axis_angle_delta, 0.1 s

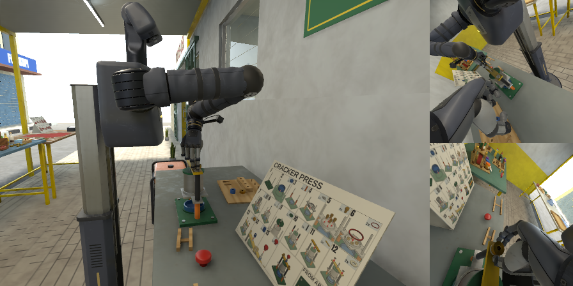R 257 -52 235, 1 0 -100, -26 -97 0, 27, tips 15 25 124, 24 69 126, 6 66 125, -10 41 66, -21 39 60. L 289 335 331, 0 0 -100, 30 95 0, 20, tips 16 -22 107, 17 -72 108, 6 -43 74, -10 -40 66, -21 -39 60. Base. Camera 162 -871 466, 20 97 -17, 98 -20 1

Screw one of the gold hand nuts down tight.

right position: 0.1 0.0 0.0; rotation: 0.02 0.02 -1.00 27.5; gripper: 0.8; thumb: 0.2 1.8 -0.5; index: -0.1 -0.9 -0.3; middle: 0.0 -0.8 -0.3; ring: 0.0 0.0 -0.3; little: 0.0 0.0 -0.3
left position: 0.1 -0.1 0.0; rotation: 0.69 0.72 0.05 0.1; gripper: 2.0; thumb: 0.0 0.0 -0.1; index: -0.1 0.0 0.0; middle: 0.0 0.0 0.0; ring: 0.0 0.0 0.0; little: 0.1 0.0 -0.1
base: 0.0 0.0 0.0
